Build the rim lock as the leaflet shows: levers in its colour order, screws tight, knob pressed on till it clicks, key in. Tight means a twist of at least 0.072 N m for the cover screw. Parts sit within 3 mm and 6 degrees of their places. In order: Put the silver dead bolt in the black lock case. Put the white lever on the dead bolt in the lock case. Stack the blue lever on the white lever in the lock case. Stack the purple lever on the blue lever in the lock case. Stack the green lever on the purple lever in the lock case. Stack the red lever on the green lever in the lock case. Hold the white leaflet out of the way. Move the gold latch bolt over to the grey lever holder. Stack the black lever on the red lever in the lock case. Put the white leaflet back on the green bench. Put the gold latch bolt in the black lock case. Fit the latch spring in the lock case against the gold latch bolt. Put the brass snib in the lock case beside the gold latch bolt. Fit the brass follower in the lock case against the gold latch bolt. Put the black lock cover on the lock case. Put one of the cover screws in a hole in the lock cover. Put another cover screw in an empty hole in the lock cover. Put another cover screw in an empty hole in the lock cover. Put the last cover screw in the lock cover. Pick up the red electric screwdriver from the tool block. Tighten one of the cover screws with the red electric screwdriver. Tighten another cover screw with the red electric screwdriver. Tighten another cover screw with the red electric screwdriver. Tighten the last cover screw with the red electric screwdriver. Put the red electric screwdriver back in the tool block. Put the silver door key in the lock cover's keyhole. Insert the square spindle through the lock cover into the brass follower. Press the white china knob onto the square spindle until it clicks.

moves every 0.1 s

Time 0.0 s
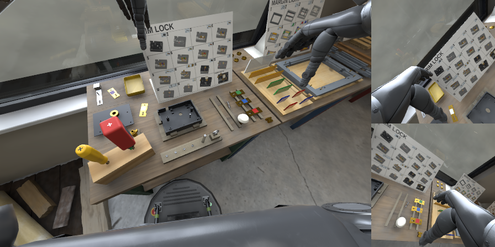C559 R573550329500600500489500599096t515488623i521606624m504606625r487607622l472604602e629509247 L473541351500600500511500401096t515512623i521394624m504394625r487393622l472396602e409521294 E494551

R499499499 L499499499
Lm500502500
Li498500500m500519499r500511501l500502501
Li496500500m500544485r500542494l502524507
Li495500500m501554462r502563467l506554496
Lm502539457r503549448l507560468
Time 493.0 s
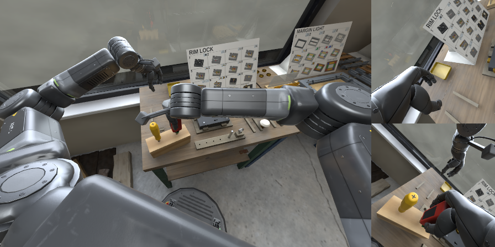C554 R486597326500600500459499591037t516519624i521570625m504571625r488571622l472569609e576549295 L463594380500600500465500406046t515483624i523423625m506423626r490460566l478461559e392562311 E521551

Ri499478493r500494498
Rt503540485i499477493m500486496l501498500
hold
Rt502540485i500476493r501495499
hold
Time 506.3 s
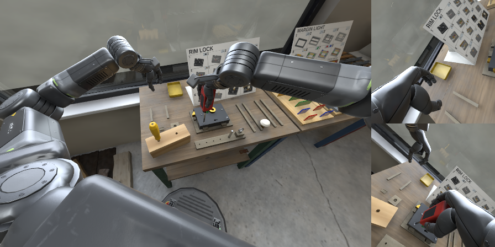C554 R518585343500600501468499595036t516519624i522569625m505570625r487571622l473567609e597538284 L462594380500600500465500406046t515483624i523423625m506423626r490460566l478461559e392562311 E521551

R501495498501501501500
R502494498
R501495499500500500500
hold
hold
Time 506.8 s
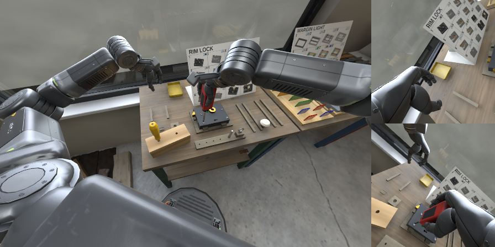C554 R518584344500600501468499595036t516519624i522569625m505570625r487571622l473567609e597537284 L462594380500600500465500406046t515483624i523423625m506423626r490460566l478461559e392562311 E521551

hold
R507497500
R515496502
R528495505i498476491m500488496r501493498
R539494507
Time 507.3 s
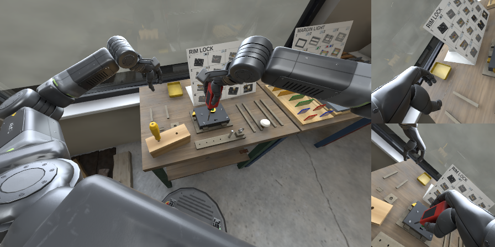C554 R526583345500600501468499595036t516519624i520570625m505570625r488570622l473567609e601538282 L462594380500600500465500406046t515483624i523423625m506423626r490460566l478461559e392562311 E521551

R547493510e524499481
R550493511
R543495509
R533498506
R520499502501500500500
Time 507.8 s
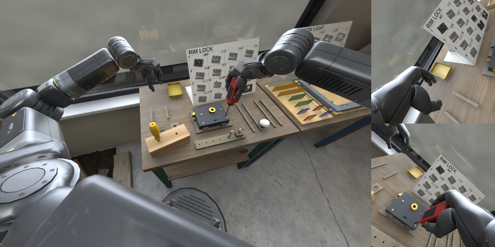C554 R546582351499600501468499595036t516519624i519570625m505570625r488569621l473567609e612539273 L462594380500600500465500406046t515483624i523423625m506423626r490460566l478461559e391562311 E521551

R510499500
hold
R501498499
hold
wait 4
R500498500499500500500t501541485i501477492r500495499
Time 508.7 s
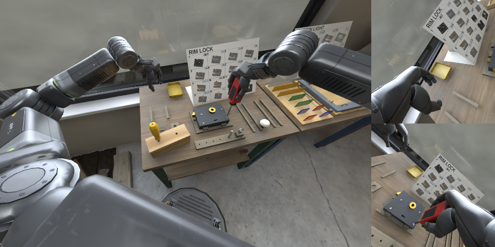C554 R548582351499600502468498595036t516519624i519570625m505570625r488569621l473567609e613540272 L462594380500600500465500406046t515483624i523423625m506423626r490460566l478461559e392562311 E521551

R501499499
R500501500499500499500
R500502499
R500503499
R501504498
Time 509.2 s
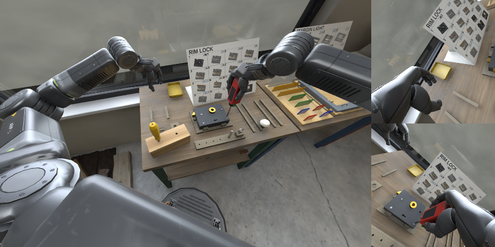C554 R548584351500600500468500595036t516519624i521569625m505570625r487570622l473567609e612541273 L462594380500600500465500406046t515483624i523423625m506423626r490460566l478461559e392562311 E521551

R501504498
R501503498
hold
R501498499
hold
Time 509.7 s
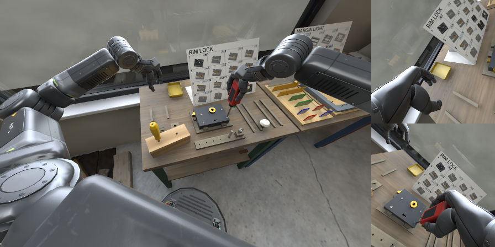C554 R548585351500600500468500595036t516519624i521569625m505570625r487570622l473567609e613541273 L462594380500600500465500406046t515483624i523423625m506423626r490460566l478461559e392562311 E521551

R500498499
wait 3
R501499499
R501501499
R501502498
R501503498
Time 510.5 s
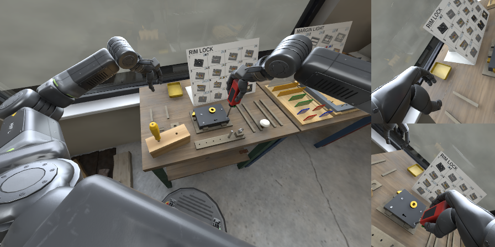C554 R548585351500600501468500595036t516519624i521569625m505570625r487570622l473567609e613542273 L462594380500600500465500406046t515483624i523423625m506423626r490460566l478461559e392562311 E521551

R501504500499501500500
hold
R501504499
Rt501541485r501493498
R501504498
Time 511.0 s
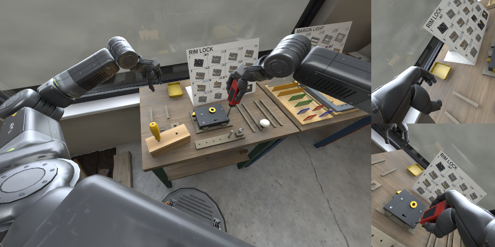C554 R548585352500600500469500595036t516519624i521569625m505570625r488570622l473567609e612542274 L462594380500600500465500406046t515483624i523423625m506423626r490460566l478461559e392562311 E521551

hold
hold
R501505498
R501504498500501500500
hold
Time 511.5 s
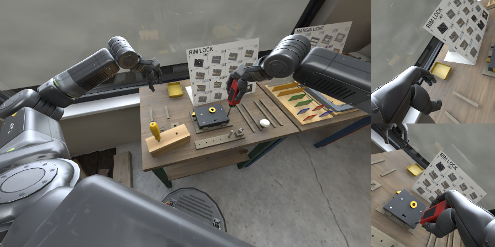C554 R548586352500600500470500595036t516519624i521569625m505570625r488570622l473567609e612542274 L462594380500600500465500406046t515483624i523423625m506423626r490460566l478461559e392562311 E521551

hold
hold
R501505498
hold
hold
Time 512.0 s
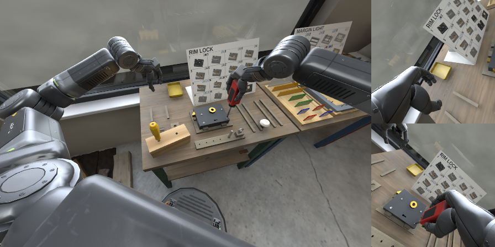C554 R548586352500600500470500595036t516519624i521569625m505570625r488570621l473567609e612542274 L462594380500600500465500406046t515483624i523423625m506423626r490460566l478461559e392562311 E521551

hold
hold
R502504498500501500500
hold
hold
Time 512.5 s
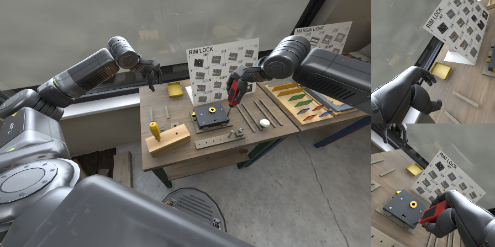C554 R548586352500600500470500596036t516519624i521569625m505570625r488570621l473567609e612542273 L462594380500600500465500406046t515483624i523423625m506423626r490460566l478461559e392562311 E521551

hold
hold
hold
R501503498
hold
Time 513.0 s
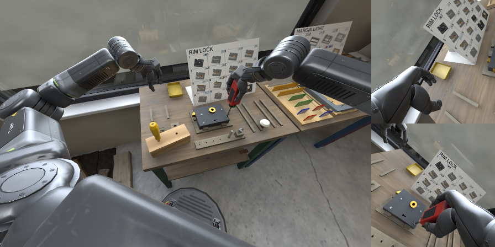C554 R548586352500600500470500596036t516519624i521569625m505570625r488570621l473567609e612542273 L462594380500600500465500406046t515483624i523423625m506423626r490460566l478461559e392562311 E521551

R501502499
hold
hold
R501502498
R501502498500501500500
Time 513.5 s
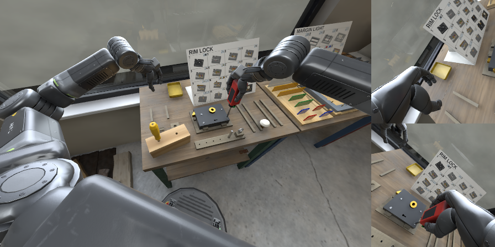C554 R548586352500600500470500596036t516519624i521569625m505570625r488570622l473567609e612542273 L462594380500600500465500406046t515483624i523423625m506423626r490460566l478461559e392562311 E521551

hold
hold
hold
hold
R501503498
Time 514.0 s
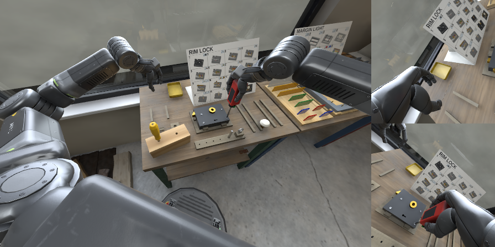C554 R548586352500600500471500596036t516519624i521569625m505570625r488570621l473567609e612542273 L462594380500600500465500406046t515483624i523423625m506423626r490460566l478461559e392562311 E521551

hold
hold
hold
hold
R502502500499501500500
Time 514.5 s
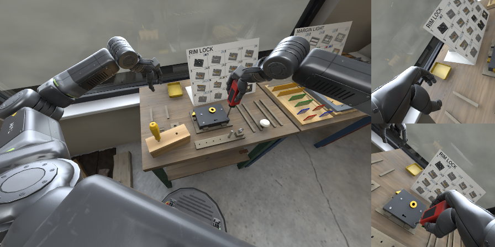C554 R548586352500600500471500596036t516519624i521569625m505570625r488570621l473567609e612542273 L462594380500600500465500406046t515483624i523423625m506423626r490460566l478461559e392562311 E521551

hold
R501502499
hold
hold
hold
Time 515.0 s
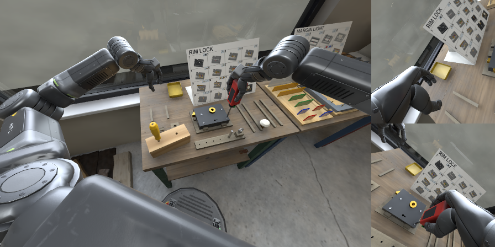C554 R548586352500600500472500596036t516519624i521569625m505570625r488570622l473567609e612542274 L462594380500600500465500406046t515483624i523423625m506423626r490460566l478461559e392562311 E521551

hold
hold
R501503498500501500500
hold
R501502498t504541485r500493498
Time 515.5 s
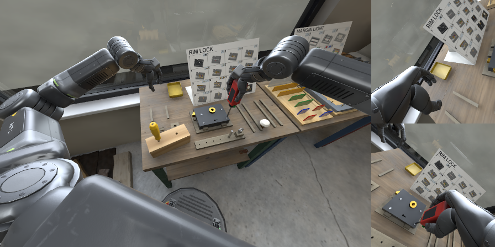C554 R548586352500600500473500596036t513519624i522569625m505570625r488571622l473567609e612542274 L462594380500600500465500406046t515483624i523423625m506423626r490460566l478461559e392562311 E521551

R501498499500500500500
hold
hold
Rt508542485r500492498
hold
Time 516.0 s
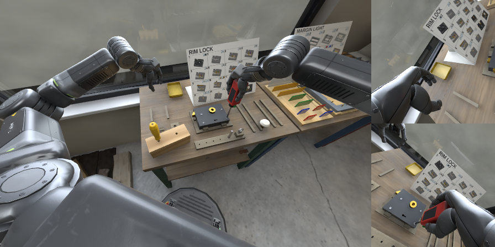C554 R548586352500600499472500596036t513519624i522568625m505570625r488572622l473567609e612542273 L462594380500600500465500406046t515483624i523423625m506423626r490460566l478461559e392562311 E521551

R500498498501500500500
R500498498501496500500
R500498499500492500500
R500498499500491500500
R500498498501493500500
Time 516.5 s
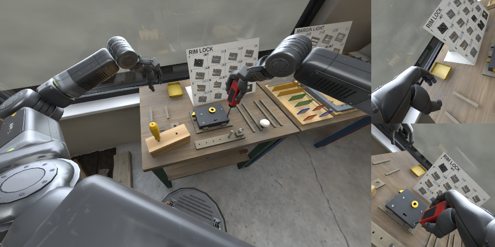C554 R548586352500600499462501592036t516519624i521569625m505570625r488570621l473567609e612543273 L462594380500600500465500406046t515483624i523423625m506423626r490460566l478461559e392562311 E521551

R500498498501495500500
R501497498
R501496499
R501495499500501501500
R501494499
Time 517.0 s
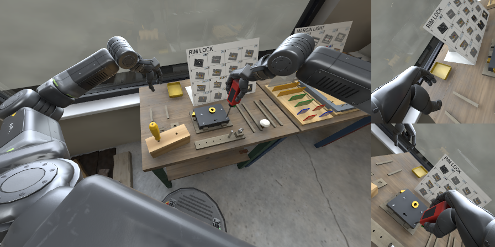C554 R548585351500600499460500591036t517519624i521569625m505569625r488570621l473567609e613543273 L462594380500600500465500406046t515483624i523423625m506423626r490460566l478461559e392562311 E521551

R501494499
hold
hold
hold
R499497504
R497495510
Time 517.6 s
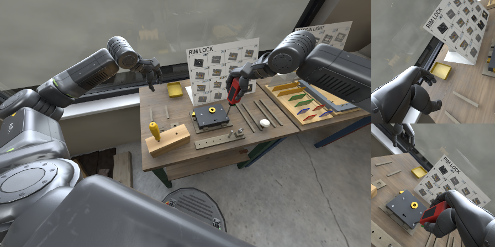C554 R547584353499600500460500591036t517519624i521569625m505569625r488569621l473567609e612543273 L462594380500600500465500406046t515483624i523423625m506423626r490460566l478461559e391562311 E521551

R494494518
R492493523501501499500
R492493524
R493494522
R496497514
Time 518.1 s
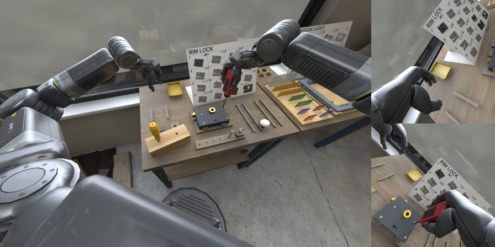C554 R544582365500600500460500592036t517519624i521569625m505570625r488569621l473567609e603542281 L462594380500600500465500406046t515483624i523423625m506423626r490460566l478461559e392562310 E521551

R499499505
hold
R501498499
Rt502542485i499477492m500489497
hold
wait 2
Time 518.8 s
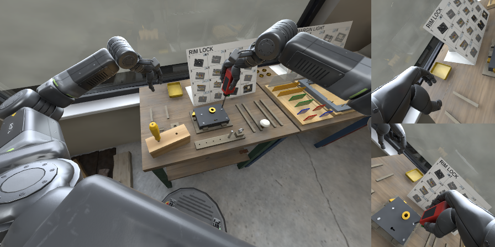C554 R544582366500600500460500592036t517519624i521569625m505570626r488570621l473567609e602542282 L462594380500600500465500406046t515483624i523423625m506423626r490460566l478461559e392562311 E521551

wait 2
R500499498
R500501498
R501503498
R501503498e499499501
R501503498t501542485r501495499e499499501
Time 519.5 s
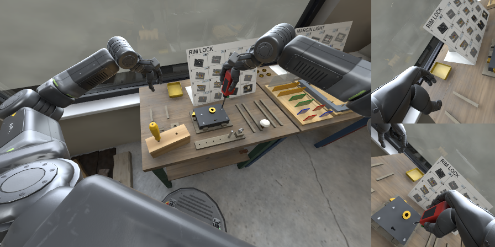C554 R543584365500600500461500592036t517519624i521569625m505570626r488570621l473567609e602543282 L462594380500600500465500406046t515483624i523423625m506423626r490460566l478461559e392562311 E521551

R500503498e499500501
R501503498
R501498499
R501498499
hold
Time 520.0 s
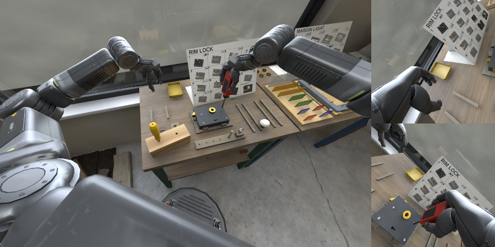C554 R544585366500600500460500592036t516519624i522569625m505570626r488570621l473567609e602543282 L462594380500600500465500406046t515483624i523423625m506423626r490460566l478461559e392562311 E521551

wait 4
R501500499
R501501499
R501502498
R500503498
R501504499
R501504500499500500500
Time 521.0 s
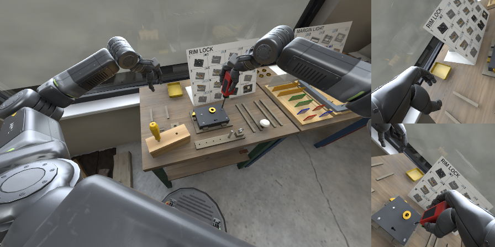C554 R544585366500600501460499592036t516519624i522569625m505570626r488570621l473567609e602543282 L462594380500600500465500406046t515483624i523423625m506423626r490460566l478461559e392562311 E521551

hold
hold
R501504498500501500500
hold
hold
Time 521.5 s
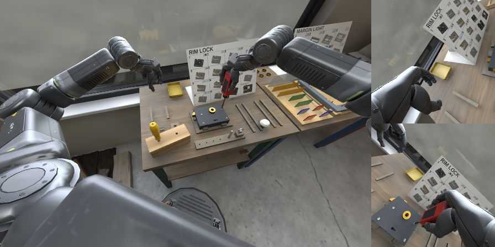C554 R544585366500600500461500592036t516519624i522569625m505570626r488570621l473567609e602543282 L462594380500600500465500406046t515483624i523423625m506423626r490460566l478461559e392562311 E521551

hold
R501504499
hold
R501505498
hold
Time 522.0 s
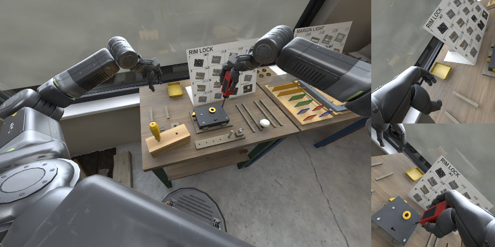C554 R544585366500600500461500592036t516519624i522569625m505570626r488570621l473567609e602543282 L462594380500600500465500406046t515483624i523423625m506423626r490460566l478461559e392562311 E521551

hold
R501504498500501500500
hold
hold
hold
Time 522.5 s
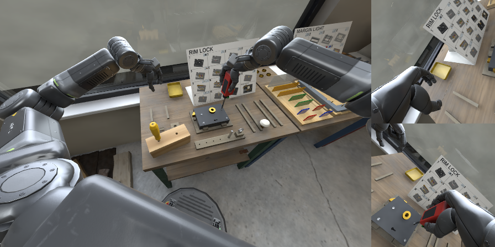C554 R544585366500600500462500592036t516519624i522569625m505570626r488570621l473567609e602543282 L462594380500600500465500406046t515483624i523423625m506423626r490460566l478461559e392562311 E521551

hold
hold
hold
hold
hold
